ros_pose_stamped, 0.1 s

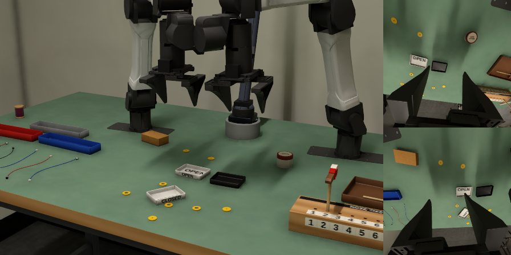R 254 -85 157, 0 0 -100, -1 100 0, 75. L 264 84 158, 1 5 -100, 3 100 5, 75. Camera 1360 396 467, -88 -36 -30, -38 93 0
right_pose: {position: {x: 0.2543, y: -0.0852, z: 0.1571}, orientation: {x: -0.005, y: 1.000, z: -0.002, w: 0.002}}
right_gripper: {position: 0.0750}
left_pose: {position: {x: 0.2636, y: 0.0838, z: 0.1578}, orientation: {x: 0.016, y: 1.000, z: 0.025, w: 0.003}}
left_gripper: {position: 0.0750}

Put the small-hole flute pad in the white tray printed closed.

right_gripper: {position: 0.0680}
